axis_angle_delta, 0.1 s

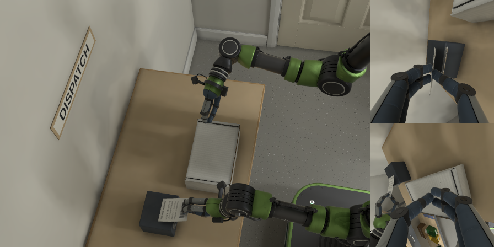R 597 -92 1012, 15 56 -81, -22 -78 -58, 0, tips 0 -6 146, 12 6 147, -12 6 147. L 596 222 991, 89 1 -46, -46 -1 -89, 0, tips 0 6 144, 12 -7 146, -12 -6 146. Base. Camera 371 653 2437, 18 -44 -88, -97 -21 -9

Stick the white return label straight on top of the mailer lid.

right position: 0.4 0.0 0.0; rotation: -0.39 -0.38 0.84 1.3; thumb: 0.0 1.0 -0.4; index: 0.0 -0.7 -0.3; middle: 0.0 -0.7 -0.3
left position: -2.1 -2.8 3.8; rotation: 0.15 0.99 0.00 1.1; thumb: 0.0 -0.8 -0.3; index: 0.0 0.8 -0.4; middle: 0.0 0.8 -0.3
base: 0.0 0.0 0.0
